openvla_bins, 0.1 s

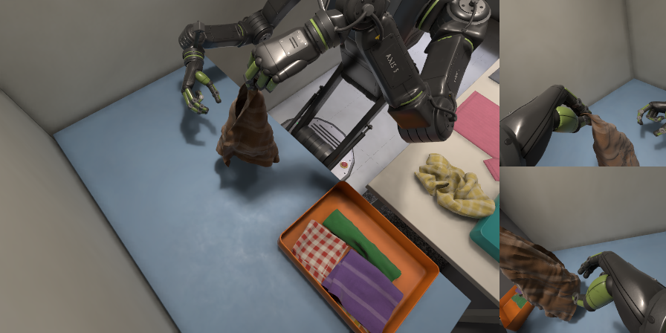R -116 -186 814, 66 75 11, -66 64 -39, 37, tips 15 21 124, 24 73 125, 7 73 125, -10 41 66, -21 39 59. L 8 -172 555, -41 35 84, 80 -31 51, 0, tips 16 -41 125, 25 -50 126, 7 -48 125, -10 -43 56, -22 -42 51. Base. Camera 830, 5 -46 -88

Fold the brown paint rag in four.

128 128 128 128 128 128 99 128 128 128 128 128 128 128 128 128 128 128 128 128 128 128 128 128 128 128 128 128 0 128 128 128 128 128 128 128 128 128 128 128 128 128 128 128 128 128 128
